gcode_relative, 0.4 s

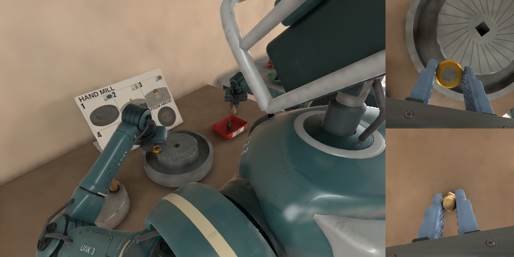R 616 -487 47, 32 -31 -90, -70 -71 -1, 17. L 490 59 153, 32 -31 -90, -69 -72 0, 34. Base. Camera -28 276 624, 65 -48 -59, -62 -78 -6

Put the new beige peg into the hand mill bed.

T1 G91 G1 X-6.4 Y33.2 Z45.0 A0.0 B0.4 C11.0 S1.3
T2 G91 G1 X0.0 Y0.0 Z0.0 A0.0 B0.0 C0.0 S0.0
